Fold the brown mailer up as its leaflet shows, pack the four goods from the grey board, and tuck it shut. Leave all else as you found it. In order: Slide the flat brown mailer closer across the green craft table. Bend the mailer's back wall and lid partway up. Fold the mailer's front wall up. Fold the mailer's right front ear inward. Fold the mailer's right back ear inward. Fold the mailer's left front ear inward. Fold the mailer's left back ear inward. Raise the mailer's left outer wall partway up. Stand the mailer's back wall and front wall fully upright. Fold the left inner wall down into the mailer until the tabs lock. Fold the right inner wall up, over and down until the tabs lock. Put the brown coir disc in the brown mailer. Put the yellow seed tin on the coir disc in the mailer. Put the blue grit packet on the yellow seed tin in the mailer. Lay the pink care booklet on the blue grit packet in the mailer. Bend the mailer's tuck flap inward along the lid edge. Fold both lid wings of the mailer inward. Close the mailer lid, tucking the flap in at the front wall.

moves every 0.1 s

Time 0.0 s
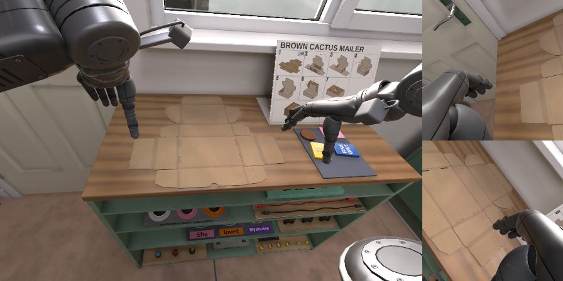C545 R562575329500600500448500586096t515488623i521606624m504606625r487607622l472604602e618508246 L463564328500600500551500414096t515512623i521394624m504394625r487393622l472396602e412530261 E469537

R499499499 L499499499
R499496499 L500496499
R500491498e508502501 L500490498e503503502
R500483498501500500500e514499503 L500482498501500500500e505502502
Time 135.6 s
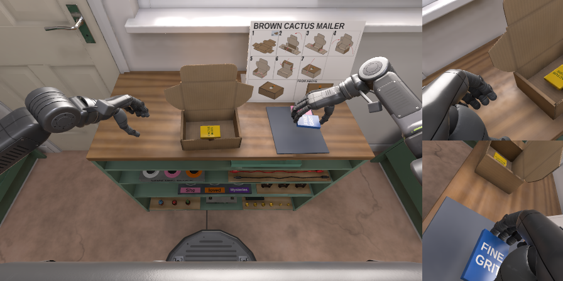C556 R586633360500600500401500512075t516502625i521591625m504592625r487592622l473588609e613582285 L447614341534594502481509402056t515488624i521418625m504417625r488417622l472416609e373582259 E500555

R444479489500495500500
R440488492500495500500
R438492494500495500500e488504510
R438494494500495500500
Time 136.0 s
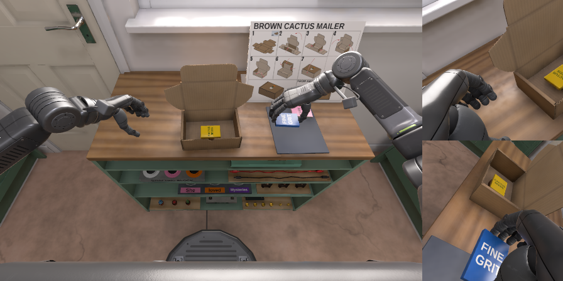C556 R563628357501600500400501506075t516502625i521591625m504592625r487592622l473588609e611584286 L447614341534594502481509402056t515488624i521418625m504417625r488417622l472416609e373582259 E500555

R439495494500495500500
R440496494500495501500
R439495496500495501500
R439496497500495500500
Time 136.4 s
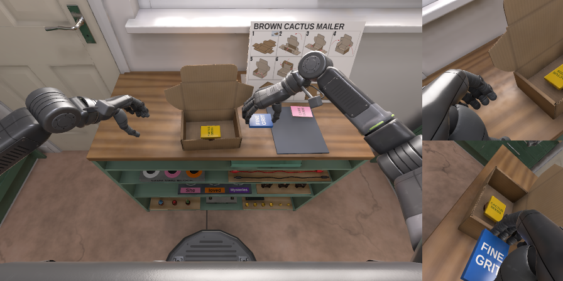C556 R540627356500600500400500499075t516502625i521591625m504592625r487592622l473588609e603586292 L447615341534594502481509402056t515488624i521418625m504417625r488417622l472416609e373582259 E500555

R439497498500495500500
R439498499500496500500e466502521
R439499500e464501520
R441504500500499500500e462502517
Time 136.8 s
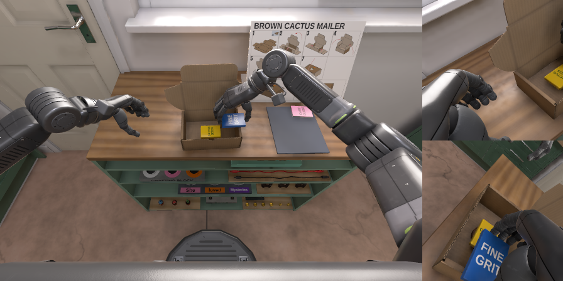C556 R517627355501600500400501495075t516502625i521591625m504592625r487592622l473588609e590587300 L448614341534594502481509402056t515488624i521418625m504417625r488417622l472416609e374582259 E500555

R444511500e461505513
R457525500
R472536500
R488536500
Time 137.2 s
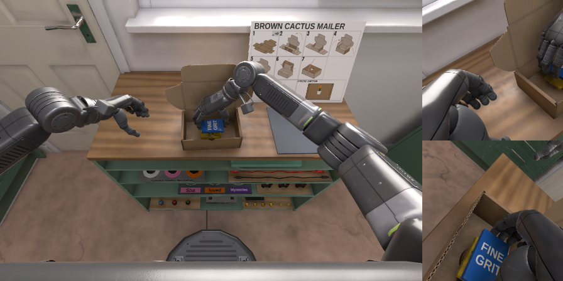C556 R501637356501600499400501494075t516502625i521591625m504592625r487592622l473588609e577590303 L448614341534594502481509402056t515488624i521418625m504417625r488417622l472416609e374582259 E500555

R496528500t500512501i499493501m500497500
R499515500t500504500i500498500m500499500r500499500
Rt500499500i500501500m500501500r500501500
Rt500499500m500502500r500502500l500502500
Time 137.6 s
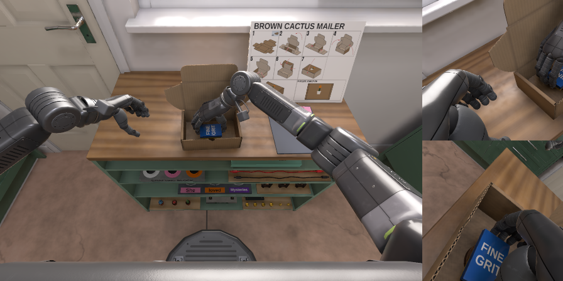C556 R500643356501600500400501494078t516500624i521593625m504593625r487593622l473589609e574593302 L448614341534594502481509402056t515488624i521418625m504417625r488417622l472416609e374582259 E500555

Rt500499500i500502500m500502500r500503500l500503499
Rt500499500i500502500m500503500r500503500
Rt500495500i500506500m500506500r500506500l500506498
Rt500493500i500507500m500507500r500507500l500509496
Rl500509496
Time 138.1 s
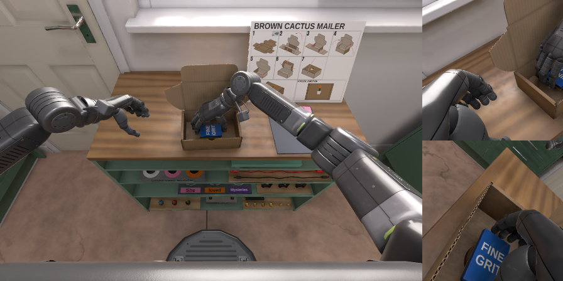C556 R500643356501600500400501494090t515494624i521599625m504599625r487600622l473596607e574593302 L448614341534594502481509402056t515488624i521418625m504417625r488417622l472416609e374582259 E500555

Ri500502500
hold
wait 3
R502499499 L502499499
hold
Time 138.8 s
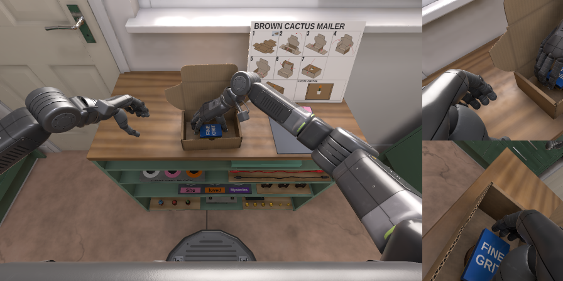C556 R501643356501600500400501494094t515492624i521601625m504601625r487602622l473602604e574593302 L448614341534594502481509402056t515488624i521418625m504417625r488417622l472416609e374582259 E500555

hold
hold
R504477498
R509457497
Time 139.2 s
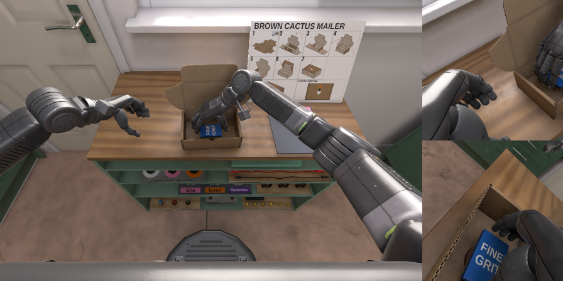C556 R501639356501600500400501494094t516492624i521601625m504601625r487602622l473602604e575593302 L448614341534594502481509402056t515488624i521418625m504417625r488417622l472416609e374582259 E500555

R523449497
R539463495t499503500i500497500m500497500r500497500l500498501
R553479496t499509500i500491500m500492500r500492500l500494503
R558492497t500506501i500496501m501500500r500494500e540494485
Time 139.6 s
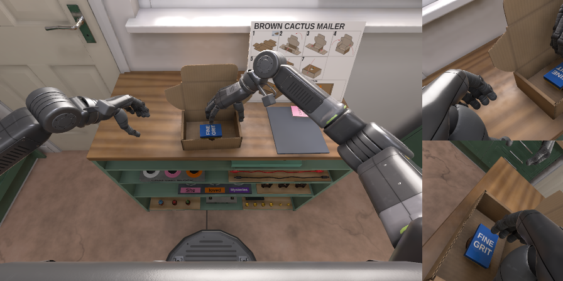C556 R516626355501600500400501494082t515498625i521595626m504596625r487596622l473598606e586588301 L448614341534594502481509402056t515488624i521418625m504417625r488417622l472416609e374582259 E500555

R560499497t500505501i500498501m500499500r500494500l500495502e538495483
R559500497500501500500t500500499i500498500m500498500r500498500l500499500e536495481
R551500497500506500500t500501499i500498499m500495500r500496500l500497501
R542500498500512500500t500501499i500499499m500495500
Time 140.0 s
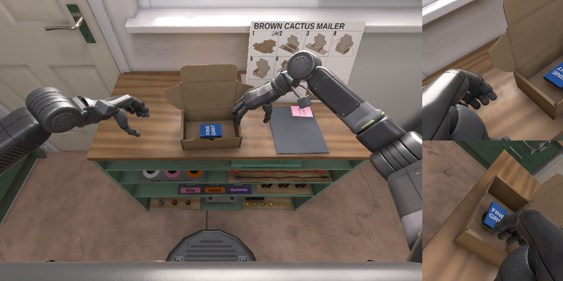C556 R537626354500600500400500499079t515500624i521593626m504594625r487592622l473594607e600587294 L448614341534594502481509402056t515488624i521418625m504417625r488417622l472416609e373582259 E500555

R532500501500517500500t500504500i500497500m500495500
R528501503500519500500t500506500i500498500m500499500
R526501505500520500500t500502500m500498500
R526502506500521500500t500504500i500499500
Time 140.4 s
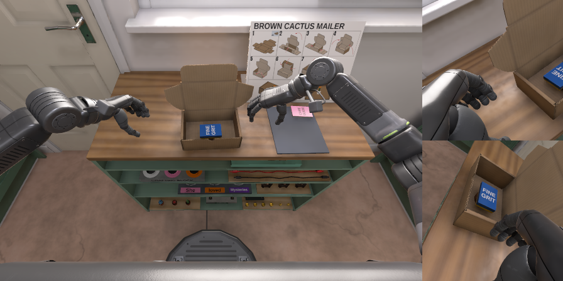C556 R548627356500600500403500524071t515505624i521591626m504591625r487591622l473592608e608587287 L448614341534594502481509402056t515488624i521418625m504417625r488417622l472416609e373582259 E500555

R525501508500521500500t500499500l500499501
R524502509500521500500
R523502511500520500500
R522503512500521500500l500501500
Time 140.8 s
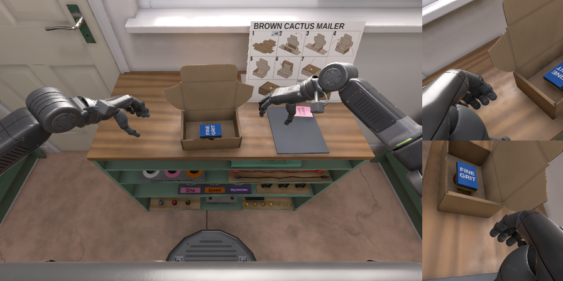C556 R557628360500600500413500550071t515504624i521590626m504590625r487591622l473591608e613586282 L448614341534594502481509402056t515488624i521418625m504417625r488417622l472416609e373582259 E500555

R522503514500521500500
R522503514501521500500
R522503514501520500500
R522503514500521500500
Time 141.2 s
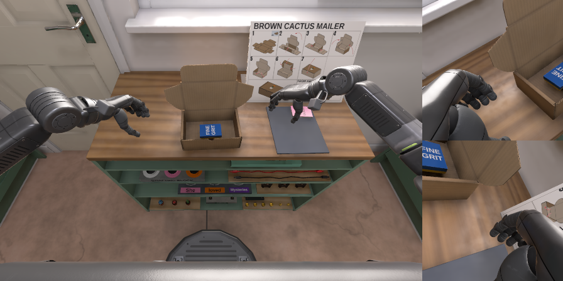C556 R565630365500600500430500572071t515504624i521590626m504590625r487591622l473592608e615586279 L448614341534594502481509402056t515488624i521418625m504417625r488417622l472416609e373582259 E500555

R521503514500521500500
R521503514500521500500e503497499
R521503514501520500500
R522503515500520500500
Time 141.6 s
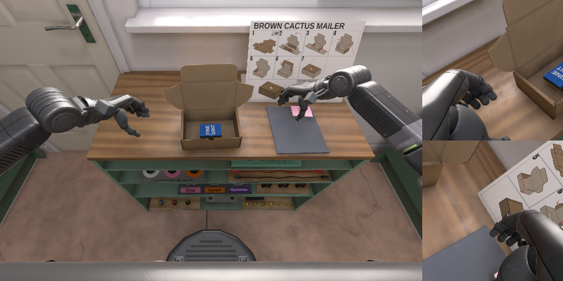C556 R573631371499600500452500588071t515504624i521590626m504590625r487591622l473592608e616585279 L448614341534594502481509402056t515488624i521418625m504417625r488417622l472416609e373582259 E500555

R522503514500521499500
R522503514500521499500
R521503514501521499500
R521503515501520500500
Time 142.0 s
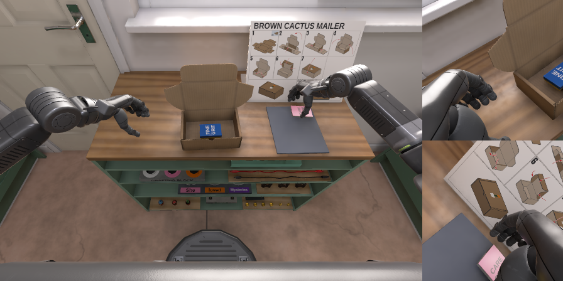C556 R582633377500600500478500598071t515504624i521590626m504590625r487591622l473592608e615586280 L448614341534594502481509402056t515488624i521418625m504417625r488417622l472416609e373582259 E500555

R521503514500520500500
R522503514500520500500
R525503516500519500500
R525503517501516500500
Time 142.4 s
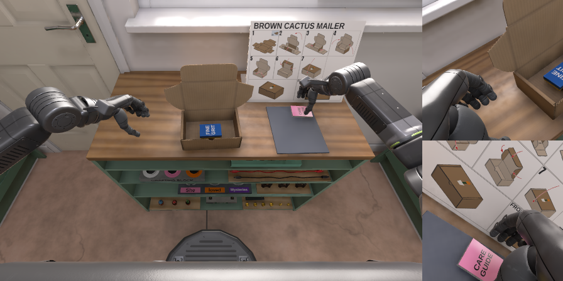C556 R591634383499600500504500600071t515504624i521590626m504590625r487591622l473592608e612587282 L448614341534594502481509402056t515488624i521418625m504417625r488417622l472416609e373582259 E500555

R518502512500510499500
R508501505
hold
hold
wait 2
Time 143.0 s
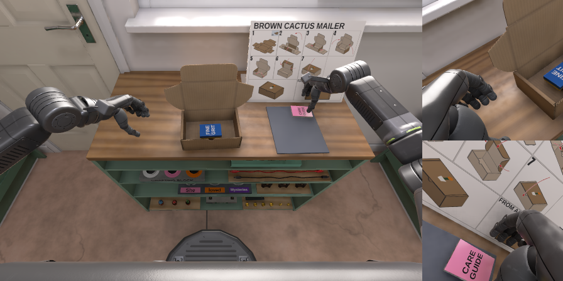C556 R594635385500600500510500600071t515504624i521590626m504590625r487591622l473592608e611586284 L448614341534594502481509402056t515488624i521418625m504417625r488417622l472416609e373582259 E500555

hold
R499499499 L499499499
hold
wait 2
R499515500501497500500
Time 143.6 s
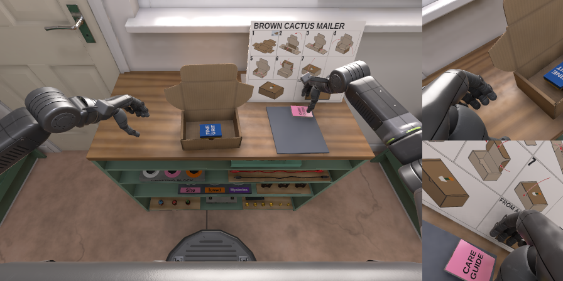C556 R594635385500600500510500600071t515504624i521590626m504590625r487591622l473592608e611587284 L447614341534594502481509402056t515488624i521418625m504417625r488417622l472416609e373582259 E500555

R498530500501494501500
R497535499
R498525499
R499513499
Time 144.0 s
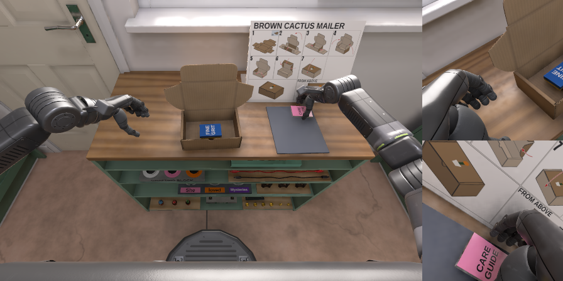C556 R593647385499600500505500600071t515504624i521590626m504590625r487591622l473592608e608590284 L447614341534594502481509402056t515488624i521418625m504417625r488417622l472416609e373581259 E500555

hold
hold
Rt500503500i500498500m500497500r500497500l500497501
Rt500505500i500496500m500495500r500495500l500495501
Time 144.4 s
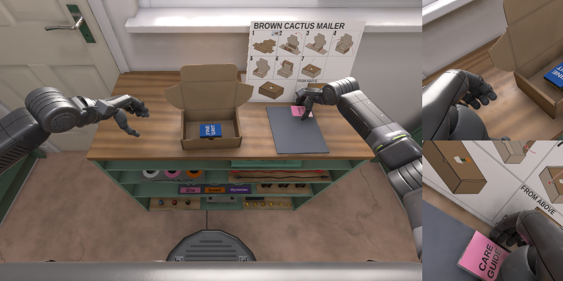C556 R593647385499600500505500600069t515505624i521589626m504589625r487589622l473589609e608591284 L447614341534594502481509402056t515488624i521418625m504417625r488417622l472416609e373581259 E500555

Rt500505500m500495500r500495500l499495501
Rt500505500i500496500m500495500r500495500l499498500
Rt500505500i500496500m500495500r500495500l499501499
Rt500504500i500496500m500495500r500495500l499503498
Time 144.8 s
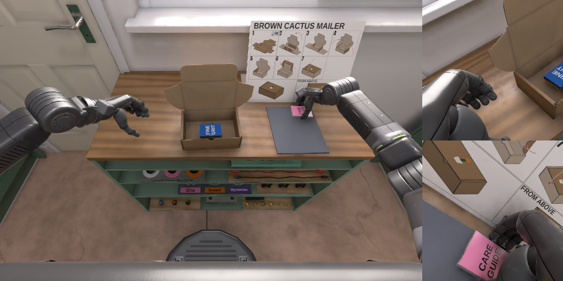C556 R593647385499600500505500600057t515511624i521584626m504584626r487582622l473582611e608591284 L447614341534594502481509402056t515488624i521418625m504417625r488417622l472416609e373581259 E500555

Rt500504500i500496500m500500499r500495500l499504498
Rt500504500i500495500m500501500r500495500l499504498
Rt500499500r500495500l499508498
Rt500503500i500499500m500498500r500499500
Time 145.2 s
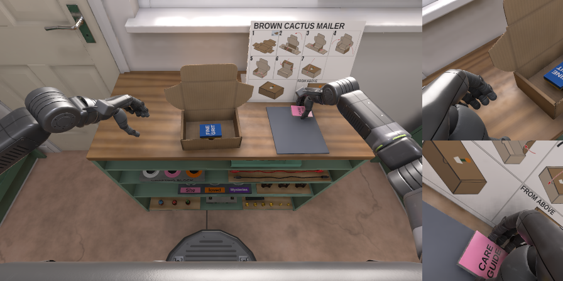C556 R593647385499600500505500600056t515511624i521580626m504584626r487578622l473586610e608591284 L447614341534594502481509402056t515488624i521418625m504417625r488417622l472416609e373581259 E500555

Rt500510499i500498499m500496499r500499500
Rt500516498i500495499m500495499
R500496499t500515498i500494499
R500482499t500515498i500491500m500496500r500498499
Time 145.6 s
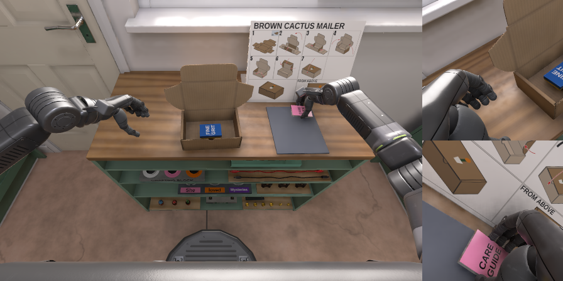C556 R593647385499600500505500600052t516515624i521581625m504581625r487579622l472590609e608591284 L447614341534594502481509402056t515488624i521418625m504417625r488417622l472416609e373581259 E500555

R500468499m500495500
R500472499
R500486499i500491499
hold
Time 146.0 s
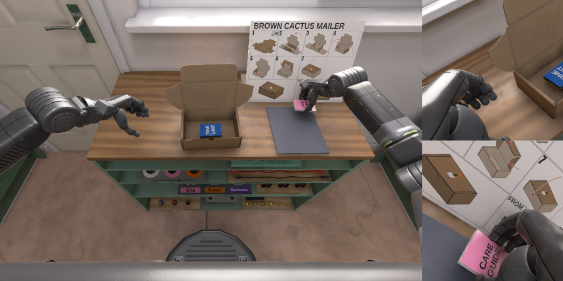C556 R593638385499600501505500600051t515515624i521581626m504581626r487578621l472590609e610588284 L447614341534594502481509402056t515488624i521418625m504417625r488417622l472416609e373582259 E500555

hold
hold
R492489495500492500500
R484480490500483500500e510490496
R477476486500478499500
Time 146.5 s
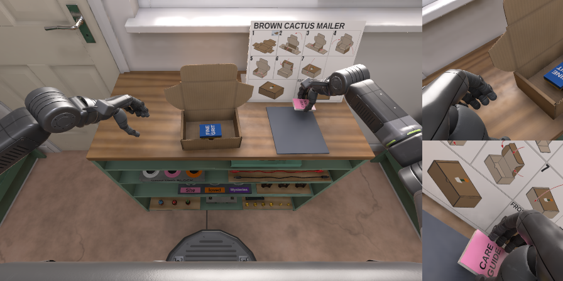C556 R590635384499600500495500600051t515515624i521581625m504581626r487578621l472590609e611587283 L447614341534594502481509402056t515488624i521418625m504417625r488417622l472416609e373581259 E500555

R475481483500478500500
R471487482500478500500
R471490482500478500500
R470494482500478500500
